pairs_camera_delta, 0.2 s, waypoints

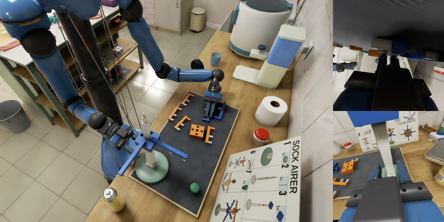R -103 159 756, 84 52 -11, -49 67 -56, 45. L 233 19 1011, -23 97 -7, 96 21 -18, 13. Base. Camera 1832, 0 -65 -76

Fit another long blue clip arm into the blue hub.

R: position x=+0 y=+0 z=+0 | L: position x=-1 y=-13 z=-16 rotation rx=+0.2 ry=+0.4 rz=-0.3 grip=-13 | base forward=+0 left=+0 turn_left=+0.0
